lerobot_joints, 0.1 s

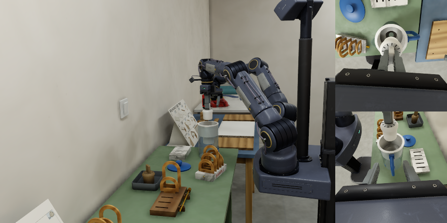R joints 38 35 13 63 21 103 -120, 470 -348 270, -9 81 -58, 99 11 0, 56. L joints -49 61 1 41 -14 94 47, 454 -192 294, 0 0 -100, -7 -100 0, 11. Torso joints 512. Base. Camera -6 1495 628, 38 -91 -20, -93 -37 -5
{"right_j1.pos": 38.4, "right_j2.pos": 34.6, "right_j3.pos": 13.1, "right_j4.pos": 63.0, "right_j5.pos": 21.2, "right_j6.pos": 103.3, "right_j7.pos": -120.2, "right_grip.pos": 51, "left_j1.pos": -49.1, "left_j2.pos": 60.6, "left_j3.pos": 1.0, "left_j4.pos": 40.6, "left_j5.pos": -14.0, "left_j6.pos": 94.1, "left_j7.pos": 46.7, "left_grip.pos": 10, "t1.pos": 512.1, "forward.pos": 0.0, "left.pos": 0.0, "turn_left.pos": 0.0}

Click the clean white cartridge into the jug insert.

{"right_j1.pos": 38.4, "right_j2.pos": 34.6, "right_j3.pos": 13.1, "right_j4.pos": 63.0, "right_j5.pos": 21.2, "right_j6.pos": 103.3, "right_j7.pos": -120.2, "right_grip.pos": 51, "left_j1.pos": -48.5, "left_j2.pos": 60.3, "left_j3.pos": 0.9, "left_j4.pos": 45.7, "left_j5.pos": -14.0, "left_j6.pos": 89.3, "left_j7.pos": 47.3, "left_grip.pos": 0, "t1.pos": 512.1, "forward.pos": 0.0, "left.pos": 0.0, "turn_left.pos": 0.0}
